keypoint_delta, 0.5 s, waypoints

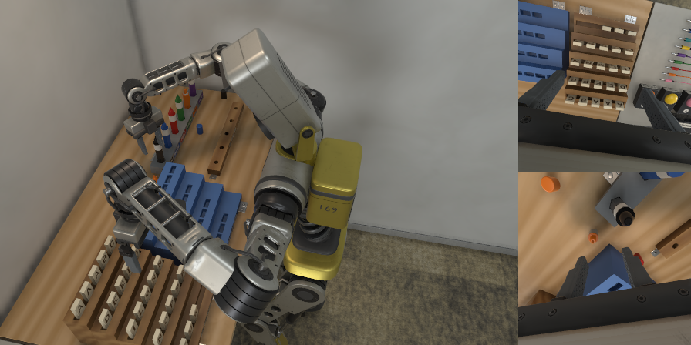R -346 996 1013, 8 99 -7, 71 -1 70, 50. L -238 798 513, 0 100 0, -26 0 -97, 110. Base. Camera 1159, 0 74 67, 100 0 0

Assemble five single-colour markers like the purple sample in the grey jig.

R486606461550499491477500531 L500500500 B500500500
